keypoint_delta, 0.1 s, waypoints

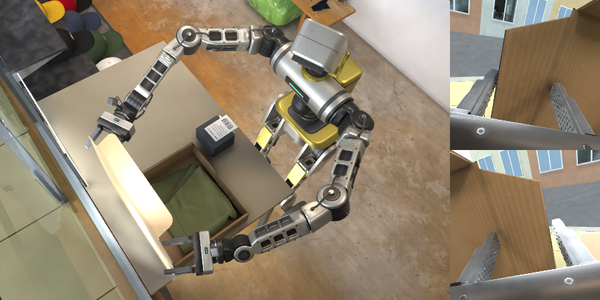R -339 1080 573, -44 0 -90, -90 0 44, 66. L -102 1082 243, -99 0 -13, -13 0 99, 66. Base. Camera 1403, 5 88 47, 100 -5 0

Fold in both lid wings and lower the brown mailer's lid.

R499500500491500506513500494 L500500501501499486499501510
